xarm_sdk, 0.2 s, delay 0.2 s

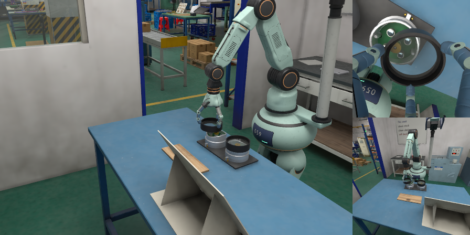R 361 -74 118, 0 0 -100, -1 -100 0, 101, tips 0 -56 147, 53 29 146, -52 28 146. Base. Camera 1201 1089 749, -44 -81 -39, -88 48 0
arm.set_servo_cartesian([361.3, -73.6, 118.3, 179.8, 0.2, -0.7])
arm.set_gripper_position(603)
arm.move_thumb(0.0, -55.5, 146.5)
arm.move_index(53.1, 28.9, 146.3)
arm.move_middle(-52.1, 28.0, 146.4)
base.move(0.0, 0.0, 0.0)

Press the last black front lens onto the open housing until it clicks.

arm.set_servo_cartesian([361.1, -35.6, 119.1, 180.4, 0.2, -0.8])
arm.set_gripper_position(515)
arm.move_thumb(0.0, -28.5, 142.5)
arm.move_index(3.2, 8.8, 133.3)
arm.move_middle(-2.1, 8.5, 132.5)
